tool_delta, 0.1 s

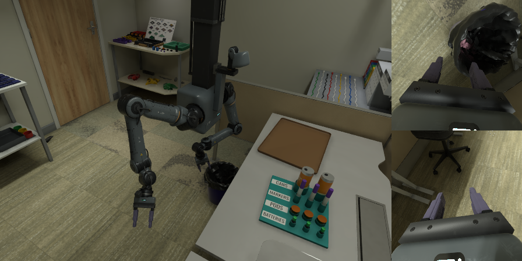R -202 957 645, -2 64 -76, -100 0 3, 60. L 122 1217 1313, 30 95 5, 94 -31 16, 65. Base. Camera 1581, 2 56 83, 100 -4 0

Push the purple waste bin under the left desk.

R498499500500500500500 L510510541500501498500 B500500500
